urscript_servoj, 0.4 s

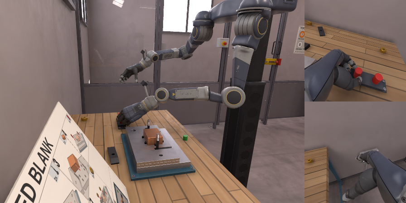R joints 89 64 -104 101 44 -34 75, 520 -331 987, 35 51 -79, 82 -57 -1, 96, tips 15 -12 123, 21 106 124, 4 106 125, -13 107 122, -28 104 102. L joints 16 17 -44 70 -8 -29 84, 599 34 858, 36 -62 -70, -86 -51 0, 11, tips 15 -28 124, 16 -65 125, 6 -43 74, -10 -40 66, -22 -39 59. Torso joints 679. Base. Camera 692 967 1212, -24 -93 -27, -97 24 3
servoj([1.5581, 1.1110, -1.8108, 1.7575, 0.7705, -0.5859, 1.3067]) # right
rq_move(0) # right
set_thumb([0.015, -0.012, 0.123]) # right
set_index([0.021, 0.106, 0.124]) # right
set_middle([0.004, 0.106, 0.125]) # right
set_ring([-0.013, 0.107, 0.122]) # right
set_little([-0.028, 0.104, 0.102]) # right
servoj([0.2853, 0.3029, -0.7687, 1.2294, -0.1437, -0.5101, 1.4673]) # left
rq_move(225) # left
set_thumb([0.015, -0.028, 0.124]) # left
set_index([0.016, -0.065, 0.125]) # left
set_middle([0.006, -0.043, 0.074]) # left
set_ring([-0.010, -0.040, 0.066]) # left
set_little([-0.022, -0.039, 0.059]) # left
set_torso([0.679])
set_base([0.000, 0.000, 0.0000])

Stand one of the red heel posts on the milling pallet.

rq_move(255) # left
set_thumb([0.016, -0.041, 0.121]) # left
set_index([0.017, -0.051, 0.121]) # left
set_middle([0.006, -0.043, 0.072]) # left
set_ring([-0.010, -0.040, 0.064]) # left
set_little([-0.021, -0.039, 0.057]) # left
set_base([0.000, 0.000, -0.0005])
